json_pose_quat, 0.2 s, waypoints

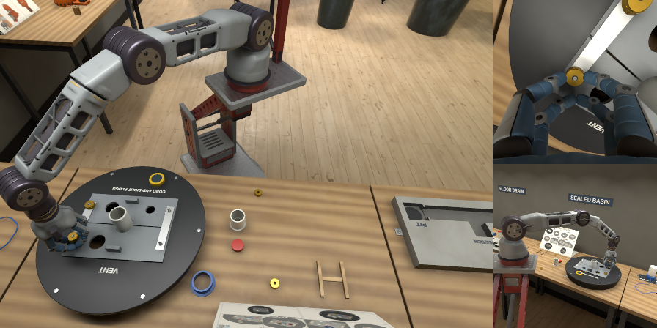R 425 -720 90, 0 0 -100, -6 100 0, 22, tips 19 -18 147, 18 19 146, -18 8 142, -18 -5 142. Base. Camera 968 -509 836, -55 36 -75, 52 85 3
{"arm": {"position": [0.425, -0.720, 0.090], "rotation": [0.000, 0.030, -1.000, 0.001], "gripper": 0.022, "thumb": [0.019, -0.018, 0.147], "index": [0.018, 0.019, 0.146], "middle": [-0.018, 0.008, 0.142], "ring": [-0.018, -0.005, 0.142]}, "base": [0.000, 0.000, 0.000]}

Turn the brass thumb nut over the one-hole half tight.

{"arm": {"position": [0.425, -0.722, 0.090], "rotation": [0.000, -0.031, -1.000, 0.001], "gripper": 0.007, "thumb": [0.018, -0.007, 0.142], "index": [0.018, 0.004, 0.141], "middle": [-0.018, 0.005, 0.141], "ring": [-0.018, -0.003, 0.141]}}
